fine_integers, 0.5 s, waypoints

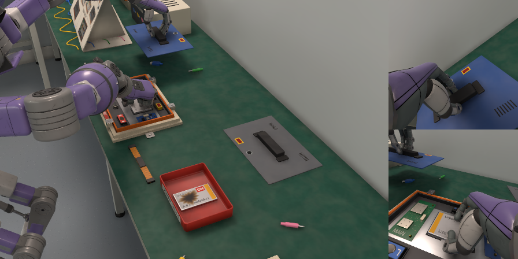R 517 115 16, -15 40 -91, 93 36 1, 16, tips 19 25 106, 17 68 107, 6 44 74, -10 40 66. L 579 394 119, 0 0 -100, -94 -34 0, 21, tips 15 -27 124, 21 -63 126, 4 -63 125, -12 -63 121. Base. Camera 647 -1016 768, 3 80 -61, 100 -5 -2
51657,11538,1632,-15663,-22748,-3553,1559,1873,2502,10560,1728,6761,10674,627,4361,7414,-1007,4004,6571,57915,39414,11864,-25677,18096,32,2131,1544,-2660,12406,2139,-6302,12575,430,-6280,12492,-1186,-6298,12132,0,0,0

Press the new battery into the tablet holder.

51503,11659,1023,-15703,-22724,-3488,1733,1572,2440,10728,1653,7077,10884,624,4406,7402,-1010,4005,6573,58005,39432,11846,-25683,18100,45,614,1530,-4105,12004,2061,-5669,12413,437,-5666,12260,-1172,-6172,12104,-9,-9,1
